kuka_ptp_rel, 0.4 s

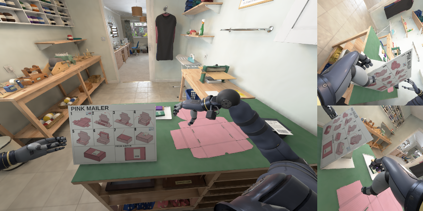R joints 2 61 22 130 77 -75 3, 444 -319 194, 21 11 -97, 86 45 24, 70, tips 15 5 124, 21 89 125, 4 91 125, -12 90 122, -28 91 109. L joints 40 32 -7 57 104 -86 35, 613 259 128, -25 -97 5, -85 24 47, 32, tips 15 -24 124, 21 -70 126, 4 -73 125, -12 -71 122, -27 -72 109. Torso joints 679. Base. Head -25 35. Camera 130 -37 557, 74 -35 -57, -42 -91 0

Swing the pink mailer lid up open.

R: PTP_REL {A1 0.91, A2 0.53, A3 -0.71, A4 -2.12, A5 1.13, A6 0.39, A7 -1.88}
R: GRIP(63.6)
R: SET_thumb({thumb_x -0.1, thumb_y 3.4, thumb_z 0.3})
R: SET_index({index_x 0.0, index_y -3.9, index_z -0.3})
R: SET_middle({middle_x 0.0, middle_y -4.4, middle_z 0.0})
R: SET_ring({ring_x 0.0, ring_y -1.8, ring_z 0.0})
R: SET_little({little_x 0.0, little_y -1.2, little_z 1.1})
L: PTP_REL {A1 -2.29, A2 -2.78, A3 -0.80, A4 2.84, A5 -1.53, A6 3.48, A7 0.52}
L: GRIP(20.7)
L: SET_thumb({thumb_x 1.1, thumb_y -8.9, thumb_z -1.5})
L: SET_index({index_x 0.0, index_y 6.0, index_z -0.9})
L: SET_middle({middle_x 0.0, middle_y 2.7, middle_z -0.9})
L: SET_ring({ring_x 0.0, ring_y 1.6, ring_z 0.0})
L: SET_little({little_x 0.0, little_y 1.1, little_z 0.0})
